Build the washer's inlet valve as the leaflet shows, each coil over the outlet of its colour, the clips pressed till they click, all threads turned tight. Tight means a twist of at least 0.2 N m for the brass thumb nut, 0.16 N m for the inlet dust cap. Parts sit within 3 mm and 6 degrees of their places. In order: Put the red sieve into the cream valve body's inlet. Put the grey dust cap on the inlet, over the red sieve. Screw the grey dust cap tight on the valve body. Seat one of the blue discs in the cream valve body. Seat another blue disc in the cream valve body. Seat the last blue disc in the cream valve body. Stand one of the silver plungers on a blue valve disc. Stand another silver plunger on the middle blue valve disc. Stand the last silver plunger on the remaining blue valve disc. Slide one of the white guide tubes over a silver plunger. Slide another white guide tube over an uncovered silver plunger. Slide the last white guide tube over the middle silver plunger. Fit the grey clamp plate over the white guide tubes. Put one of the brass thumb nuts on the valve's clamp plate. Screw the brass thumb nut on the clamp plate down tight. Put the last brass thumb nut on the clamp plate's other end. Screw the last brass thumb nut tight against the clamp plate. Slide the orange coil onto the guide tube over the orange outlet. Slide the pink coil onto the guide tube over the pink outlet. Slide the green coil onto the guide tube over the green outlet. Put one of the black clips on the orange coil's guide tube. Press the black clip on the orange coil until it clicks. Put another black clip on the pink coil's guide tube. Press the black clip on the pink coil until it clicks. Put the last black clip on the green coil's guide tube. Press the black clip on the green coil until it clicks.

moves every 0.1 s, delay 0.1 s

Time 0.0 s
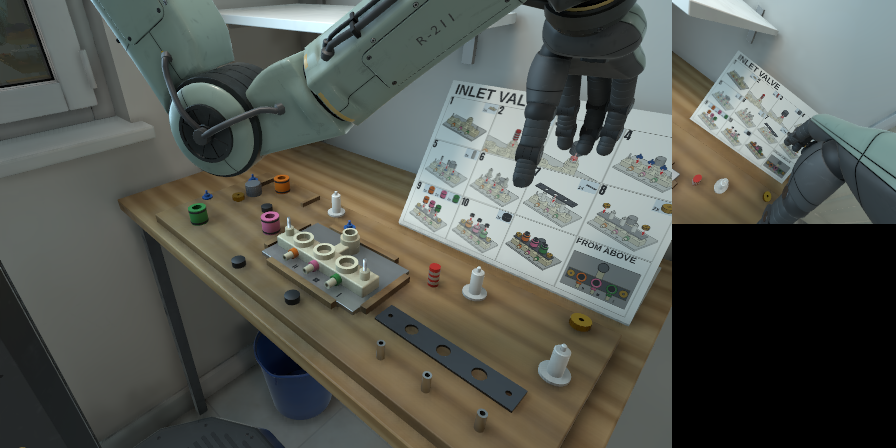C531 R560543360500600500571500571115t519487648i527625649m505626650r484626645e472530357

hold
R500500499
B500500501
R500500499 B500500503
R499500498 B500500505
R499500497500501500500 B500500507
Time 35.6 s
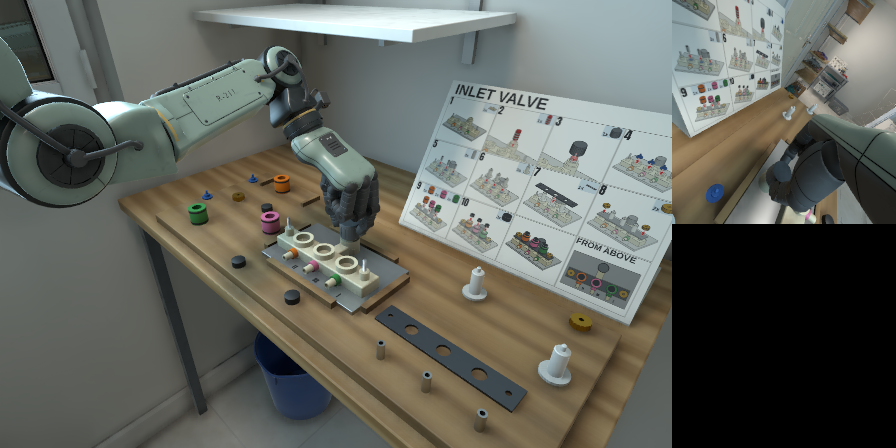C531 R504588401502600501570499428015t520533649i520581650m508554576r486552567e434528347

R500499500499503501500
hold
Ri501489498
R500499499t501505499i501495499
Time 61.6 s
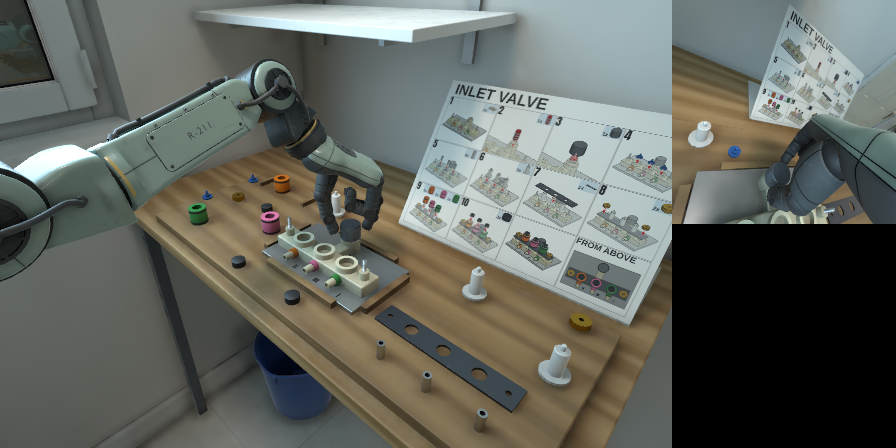C531 R505589401500600500596500529024t519525649i520585650m508553582r486550572e422540322

R500501500501471500500m500500503
R500500501501471500500m499500503r500500503
R500500501501471500500i500501500
R500500500501472500500m500500503r500500501
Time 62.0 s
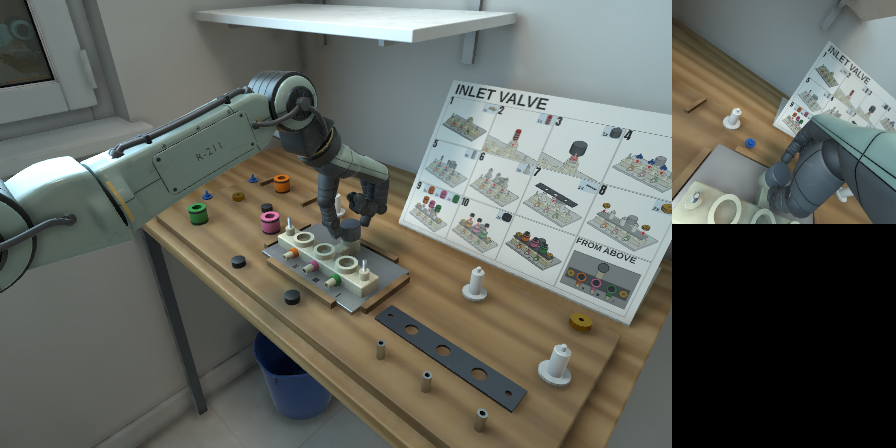C531 R505589401500600499574500568024t519525648i519586650m508552587r486548579e424540319

R500499500501472500500
R500499500500471501500
R500500500500470501500
R501500501501469501500
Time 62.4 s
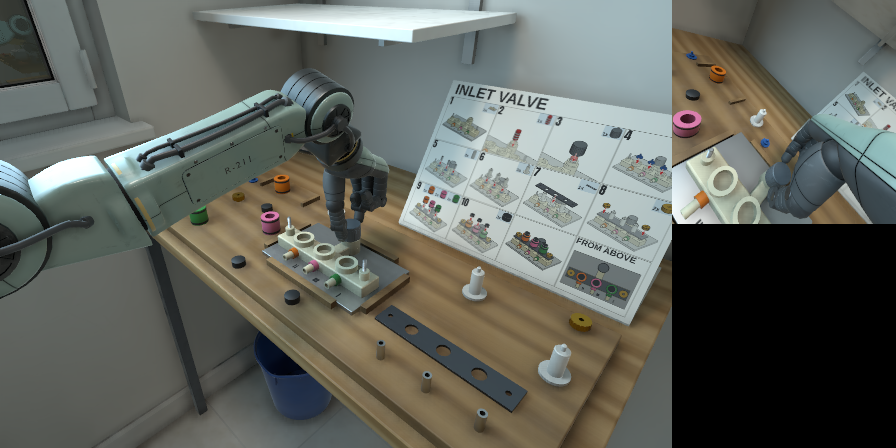C531 R505589401500600499532500595025t519525648i520587650m508552589r486548579e431538321

R500500501500467501500
R500499500500465501500
R500499500500463501500
R500500501500461501500
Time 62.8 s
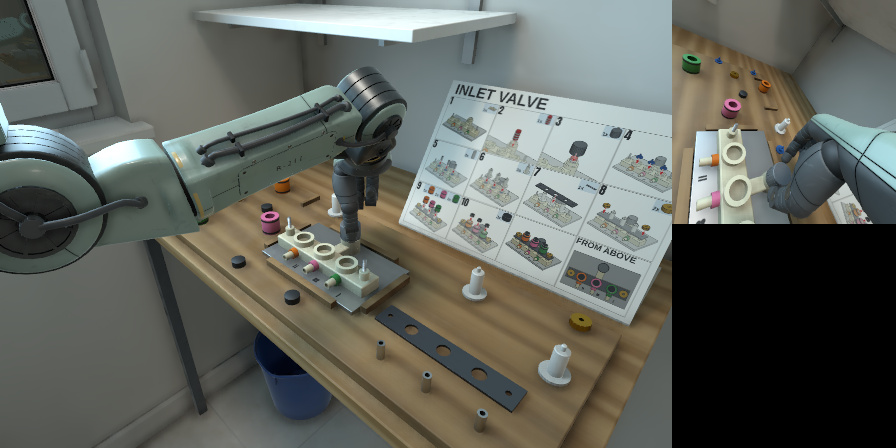C531 R505589401500600500486500599025t519525648i520587650m508552590r486548579e444533327

R500500500500460501500t500502500i500499500
R499499500500460501500t500504500i500496500
R499499500500465501500
R500499500499480501500t500503500i500496500
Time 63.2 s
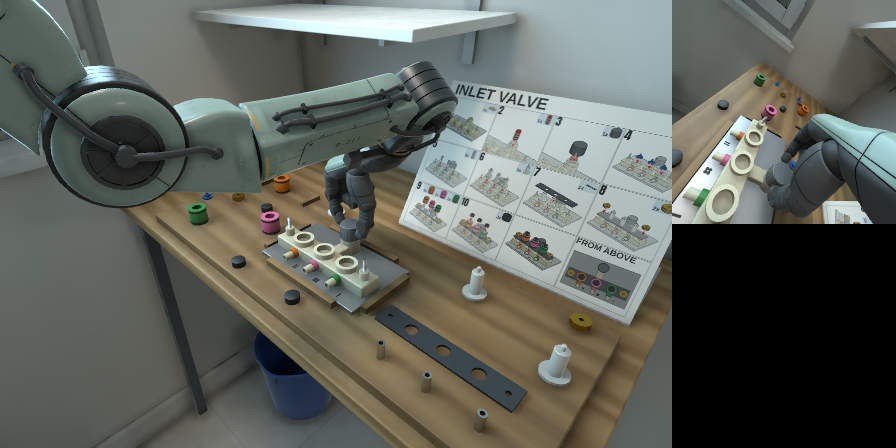C531 R505589402500600501428500569020t520529648i520584650m508552590r486548579e459521337

R499499500499494500500t500503500i500496500
R499499500
R499500500500504500500t500499500i500499500
R500500500500519500500t500502500i500498500m500500499
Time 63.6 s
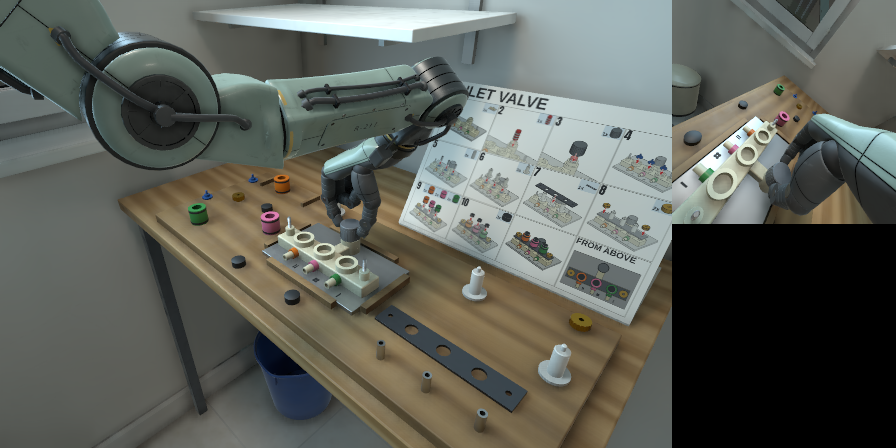C531 R505589402500600500426500567018t519529648i520581650m508552590r486548579e460520338

R500500500500532500500t501507499i501494499m500500497r500501497
R499500499500538500500t501511498i501490498m500500496r500500496
R499500499500540500500m500500496
R500500499501540500500t503512498i502490498m500500496r500500497
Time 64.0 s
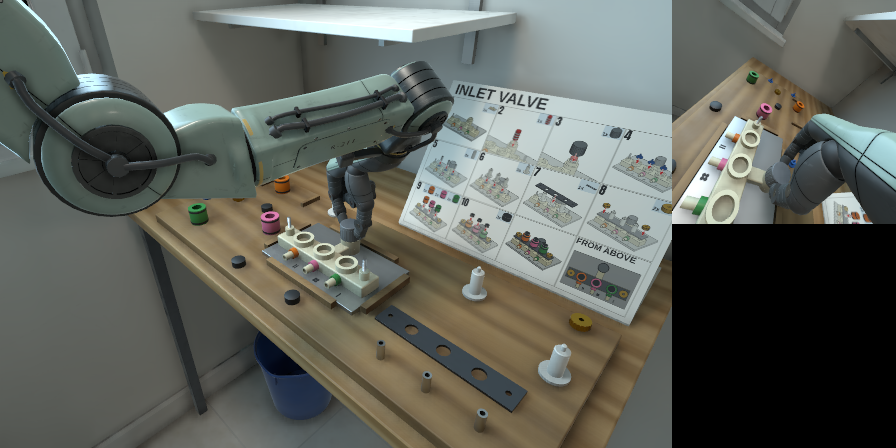C531 R505589402500600499471501596016t518531648i520580650m508552585r486548576e446531328

R500500500501538500500m500500496r500500497
R500500500500536499500m500500496r500500497
R500500500500534499500m500500496r500501497
R500500500500532499500m500500496r500501497
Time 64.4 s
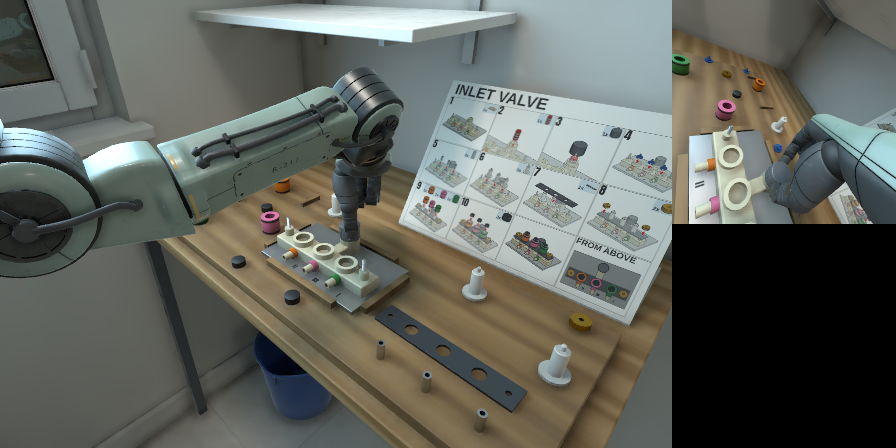C531 R505589401499600500526501597015t518531648i521580650m508552580r486549572e432538321

R499500500500531499500
R500500500500529499500m500501497r500501497
R500500500500528499500
R500500500500529499500
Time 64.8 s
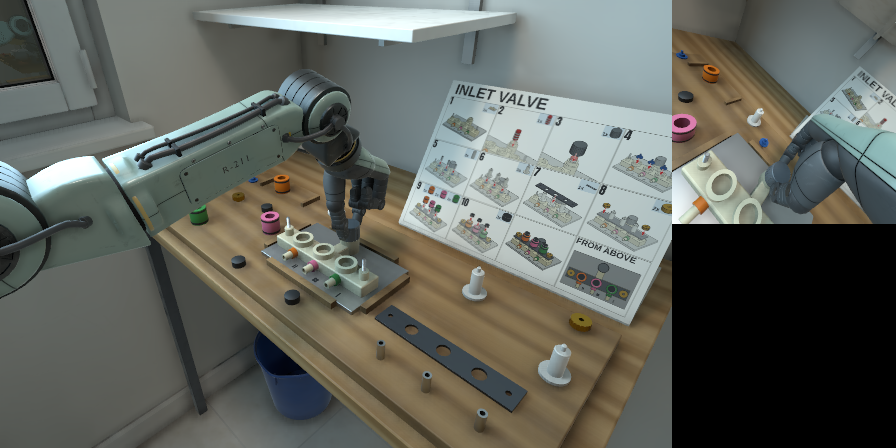C531 R505589401499600500561501579016t519531649i521580650m508553577r486550569e425540319

R500500500500529499500i500490497m500501499r500502499
R500500500500528499500
R500500500500529499500
R500500500499529500500
